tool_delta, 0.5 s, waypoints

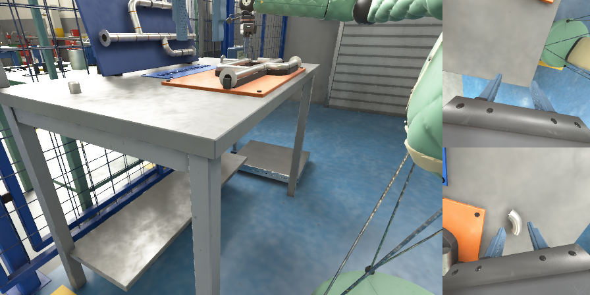R 121 83 1282, 0 100 0, -4 0 100, 46. L -36 2 445, 0 100 0, 88 0 -47, 60. Camera 943, 0 43 90, 100 -1 0

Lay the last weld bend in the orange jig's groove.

R498500538500500495500 L500499500500500500500
